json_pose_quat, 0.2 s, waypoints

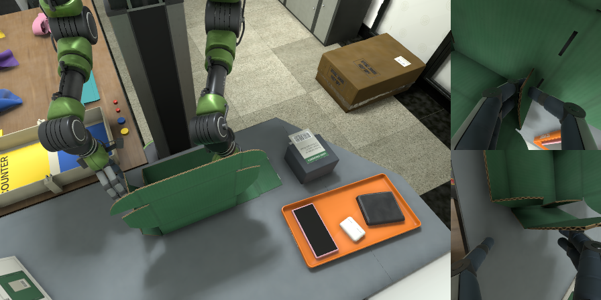R 410 -217 75, 45 27 -85, 88 4 48, 105, tips 0 -61 146, 12 60 147, -12 60 147. L 511 58 42, 38 -22 -90, -28 90 -34, 0, tips 0 10 139, 12 -2 146, -12 -2 145. Base. Camera 861 -61 821, -52 18 -84, 34 94 0
{"right": {"position": [0.410, -0.217, 0.075], "rotation": [0.081, 0.642, 0.715, 0.264], "gripper": 0.105, "thumb": [0.000, -0.061, 0.146], "index": [0.012, 0.060, 0.147], "middle": [-0.012, 0.060, 0.147]}, "left": {"position": [0.511, 0.058, 0.042], "rotation": [0.172, -0.175, 0.958, -0.147], "gripper": 0.000, "thumb": [0.000, 0.010, 0.139], "index": [0.012, -0.002, 0.146], "middle": [-0.012, -0.002, 0.145]}, "base": [0.000, 0.000, 0.000]}

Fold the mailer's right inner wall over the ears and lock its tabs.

{"right": {"position": [0.405, -0.182, 0.075], "rotation": [0.115, 0.751, 0.611, 0.223], "gripper": 0.106, "thumb": [0.000, -0.062, 0.146], "index": [0.012, 0.061, 0.147], "middle": [-0.012, 0.061, 0.147]}, "left": {"position": [0.510, 0.058, 0.035], "rotation": [0.165, -0.169, 0.960, -0.149], "thumb": [0.000, -0.007, 0.131], "index": [0.012, 0.022, 0.131], "middle": [-0.012, 0.021, 0.131]}}
